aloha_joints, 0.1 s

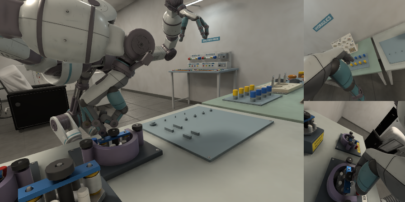R joints 151 58 -123 116 -81 113 2, 578 -381 57, 2 -1 -100, -63 -78 0, 0, tips 29 53 100, 26 58 153, 9 54 93. L joints 122 78 -43 125 90 -102 44, 535 381 348, 0 0 -100, -100 0 0, 119, tips 22 14 152, 30 -130 154, 6 -130 154. Torso joints 333. Camera 941 -676 241, -55 80 -23, 83 55 -7
[2.135, 1.367, -0.742, 2.190, 1.564, -1.782, 0.768, 1.00, 0.022, 0.014, 0.152, 0.030, -0.130, 0.154, 0.006, -0.130, 0.154, 2.631, 1.006, -2.139, 2.029, -1.406, 1.965, 0.042, 0.00, 0.029, 0.053, 0.100, 0.026, 0.058, 0.153, 0.009, 0.054, 0.093, 0.333]

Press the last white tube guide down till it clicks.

[2.136, 1.365, -0.742, 2.188, 1.564, -1.784, 0.767, 1.00, 0.022, 0.014, 0.152, 0.030, -0.130, 0.154, 0.006, -0.130, 0.154, 2.646, 1.002, -2.155, 2.025, -1.392, 1.956, 0.031, 0.00, 0.030, 0.055, 0.100, 0.025, 0.061, 0.154, 0.009, 0.054, 0.093, 0.332]
